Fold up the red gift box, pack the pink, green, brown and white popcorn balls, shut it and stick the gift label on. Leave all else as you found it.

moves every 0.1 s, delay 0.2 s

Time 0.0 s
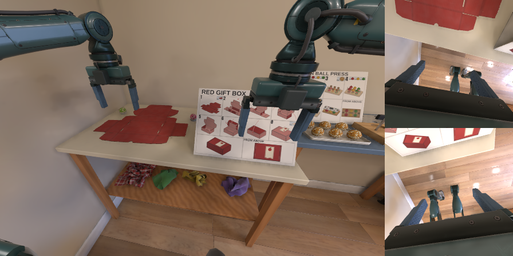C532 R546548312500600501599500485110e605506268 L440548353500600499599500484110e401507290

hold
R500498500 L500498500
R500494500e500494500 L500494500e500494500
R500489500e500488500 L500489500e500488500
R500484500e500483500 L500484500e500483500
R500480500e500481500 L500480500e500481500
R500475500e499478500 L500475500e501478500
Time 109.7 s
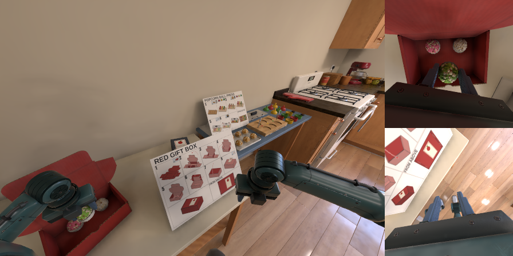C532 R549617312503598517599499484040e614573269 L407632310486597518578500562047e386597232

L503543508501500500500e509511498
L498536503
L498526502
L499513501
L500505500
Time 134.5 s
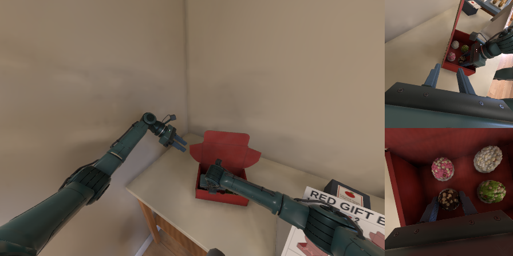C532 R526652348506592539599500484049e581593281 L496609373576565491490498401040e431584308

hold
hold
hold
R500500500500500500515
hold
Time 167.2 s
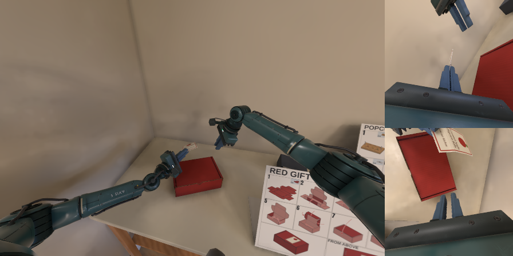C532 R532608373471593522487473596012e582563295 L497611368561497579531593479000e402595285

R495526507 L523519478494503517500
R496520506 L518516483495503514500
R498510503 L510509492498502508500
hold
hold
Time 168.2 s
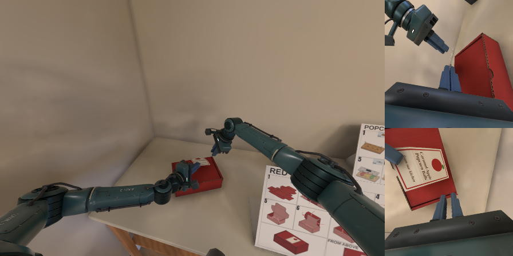C532 R529622377471593522488473596012e574568296 L510621355561523576500596470000e406589293

R484501499500499500488 L499509499
R468503497 L498517498
R460506496500500499500e476499503 L499521495
R463508496e475499503 L501520493
R469513497e475503501 L502518493
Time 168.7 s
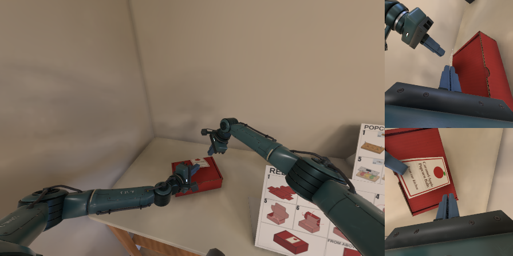C532 R522622377471593522487473595000e570568296 L510624355561523576500596471000e406591292

R477520497e478507499 L501516495
R487522499 L501512497
R496521500 L501507499
R500520500 L500503500
R500518500
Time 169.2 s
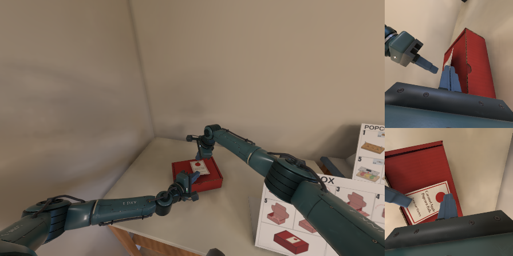C532 R508630375472593522487474596000e558570297 L510633352561523576500596471000e408597288

R500511500
hold
hold
L500500499499500500512
L500499499
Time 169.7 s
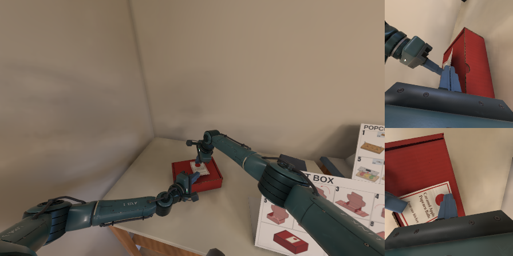C532 R508636376472593523487473595000e554572297 L510634352561523576500596471000e408597288

L500498499500500500500
R500505499 L500498499
R500497499 L500498492
R500490496499500500500 L499497483500499500500e495498497
R502489486497499499500 L494493477500496500500
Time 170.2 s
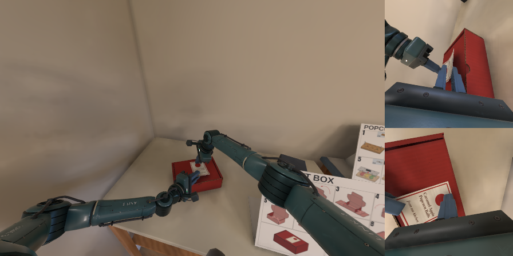C532 R508636376472593523487473595000e555572297 L510633352561523576500596470012e408597288

R505495476495499497500 L487487475500491500500
R505504478495499497500 L476482474500484500500
R503509487496499497500 L468475474501479500500
R501512494 L463472474500477500500
R500512498 L465473475500477500500
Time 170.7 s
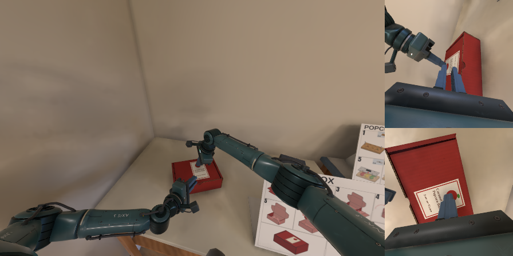C532 R509634368475595517485479597000e563573296 L504628340550524583504595470012e403597283

R500508500 L478484484501485500500
R501505500 L492495496
R501497500 Le501500503
R501490498499500500500
R503489486497499499500e514494501
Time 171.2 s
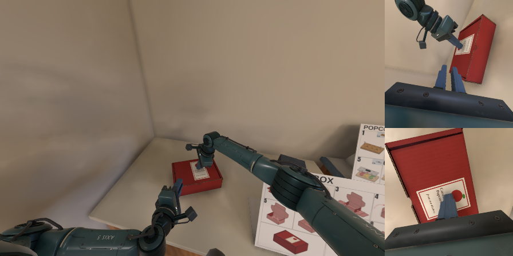C532 R509637367476596515484481597000e562574296 L490618330524523594512596473012e402601277

R505495475495499497500
R505504478495499496500
R503511486496499497500
R501513494497499498500 L500500500
R500512498
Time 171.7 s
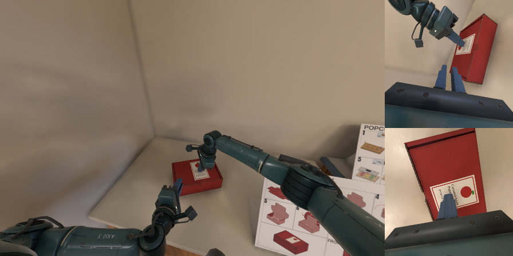C532 R511634359480597509482487598000e569573295 L490618330524523594512596473012e402601278

hold
hold
hold
hold
hold
hold
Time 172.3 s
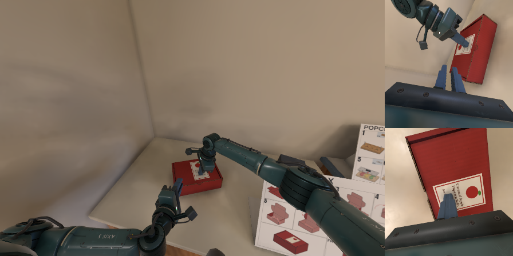C532 R511637357481598507481489598000e568574295 L490618330524523594513596473012e402601278

hold
L501500501
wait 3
R500487500
R501469500
R501472501
R501489500
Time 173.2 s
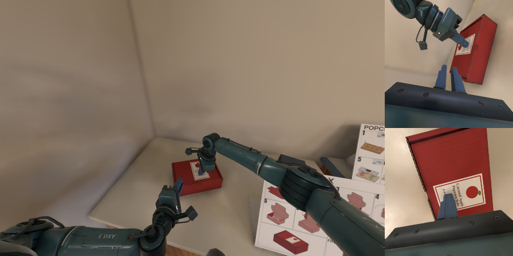C532 R511636357482598506481490598000e568574295 L491618330524523594513596473012e402601277

R500499500
hold
R502498501500500501540 L500500500500500500528
R515485505500500502500
R529472509501501503500
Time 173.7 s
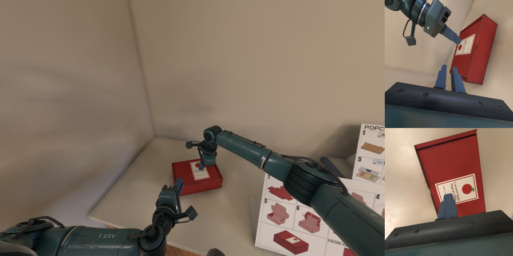C532 R512628357481598507481490598000e570571296 L491618330524523594513596473012e402601277

R537465511501501503500
R537465511501500503500
R536465511500500503500e522482497
R533467511500500503500e518482497
R521480507
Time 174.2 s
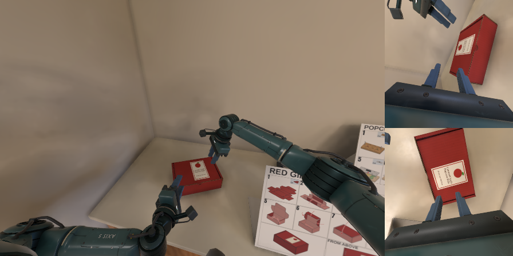C532 R526614361477597508483487598037e581566295 L491618330524523594513596473040e402601278

R507494502500500501500
hold
hold
hold
R500500500
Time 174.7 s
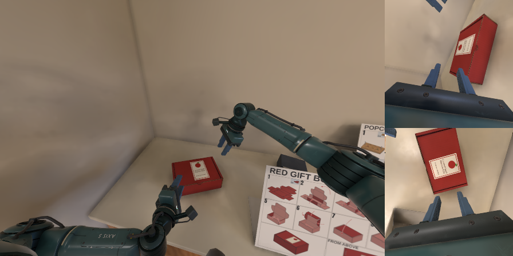C532 R536605364473596509483487598040e586561294 L491617330524523594513596473040e402601278

hold
L500500499
hold
hold
hold
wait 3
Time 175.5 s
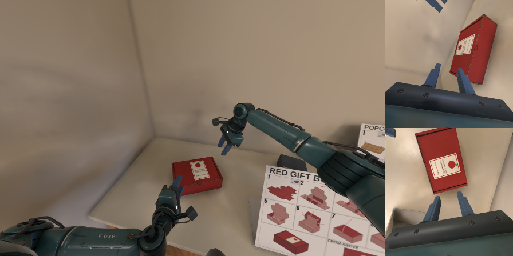C532 R536605364473596509483487598040e586561294 L491617330524523594513596473040e402601277

hold
hold
hold
hold
hold
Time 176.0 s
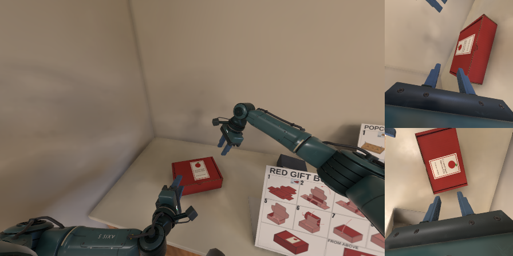C532 R536605364473596509483487598040e586561294 L491617330524523594513596473040e402601277

done
